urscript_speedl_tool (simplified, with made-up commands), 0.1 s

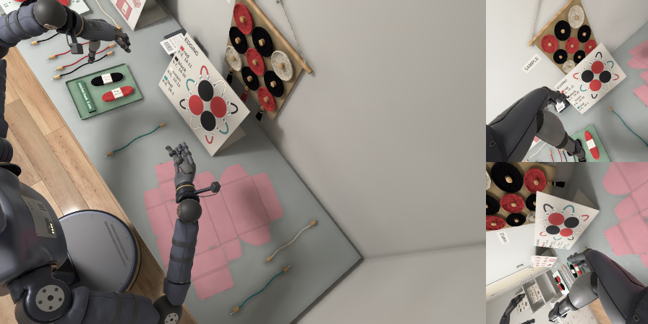R -42 1030 413, -52 -23 82, 35 82 45, 96, tips 15 -12 123, 21 106 124, 4 106 125, -13 107 122, -28 104 102. L -264 929 672, 0 100 0, -87 0 -50, 96, tips 15 12 123, 21 -106 124, 4 -106 125, -13 -107 122, -28 -104 102. Camera 2169, 16 93 34, 99 -17 0

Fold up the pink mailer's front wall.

right: speedl(in_tool([-0.001, -0.012, -0.066, 0.90, 1.55, 1.46]), a=5)
right: rq_move(0)
right: set_thumb([0.000, 0.000, 0.000])
right: set_index([0.000, 0.000, 0.000])
right: set_middle([0.000, 0.000, 0.000])
right: set_ring([0.000, 0.000, 0.000])
right: set_little([0.000, 0.000, 0.000])
left: speedl(in_tool([0.000, 0.000, 0.000, 0.00, 0.00, 0.00]), a=5)
left: rq_move(0)
left: set_thumb([0.000, 0.000, 0.000])
left: set_index([0.000, 0.000, 0.000])
left: set_middle([0.000, 0.000, 0.000])
left: set_ring([0.000, 0.000, 0.000])
left: set_little([0.000, 0.000, 0.000])
